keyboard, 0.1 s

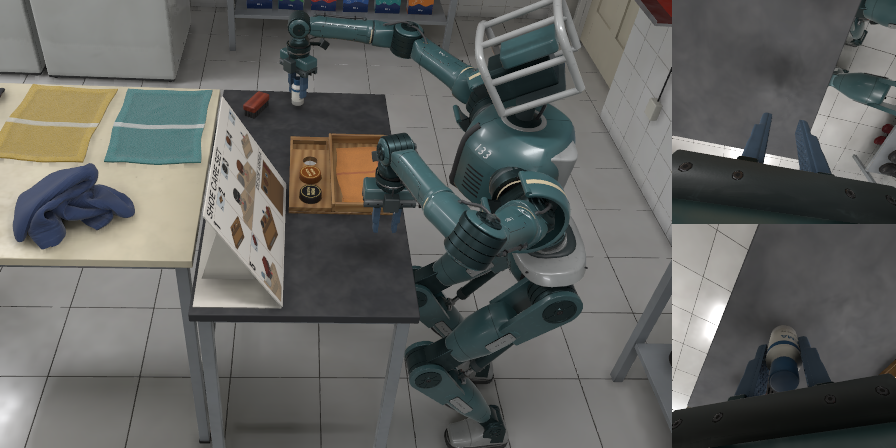R -52 1107 1789, 0 100 -2, 71 -1 -71, 34. L 165 1037 1137, 0 100 0, 100 0 5, 30. Base. Camera 1162, 4 67 74, 100 -6 0

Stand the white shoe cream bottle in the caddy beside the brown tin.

R> d3 r13 s15 x3
